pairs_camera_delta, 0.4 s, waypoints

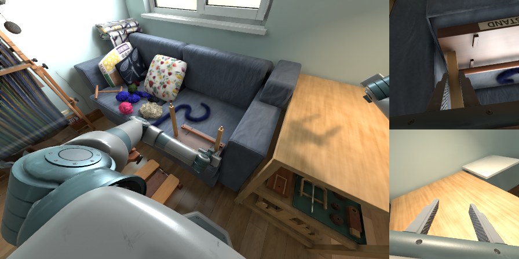R 781 -150 546, 78 -11 61, 38 86 -34, 70. L 134 145 837, 41 -3 91, -83 -42 36, 23. Base. Head 32 49. Camera 1299, 0 -66 -75

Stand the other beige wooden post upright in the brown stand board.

R: position x=+0 y=+0 z=+0 | L: position x=+0 y=+0 z=+0 rotation rx=-0.1 ry=+0.0 rz=+0.0 grip=+11 | base forward=+0 left=+0 turn_left=+0.0 | head pan=-0.1 tilt=+0.0
